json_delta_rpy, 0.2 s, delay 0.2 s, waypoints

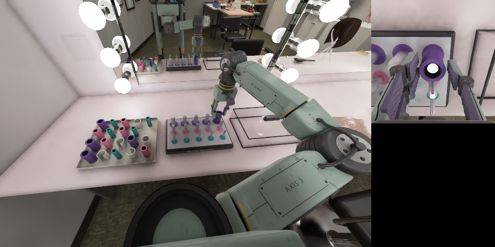R 666 -220 102, 0 0 -100, 0 -100 0, 44. Base. Head -6 49. Camera 234 -8 535, 66 -7 -75, -10 -100 0

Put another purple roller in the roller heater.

{"arm": {"position": {"x": -5.5, "y": 25.5, "z": 38.7}, "rotation": {"roll": 0.1, "pitch": 0.0, "yaw": 0.0}}, "base": {"forward": -0.2, "left": 0.0, "turn_left": 0.0}}
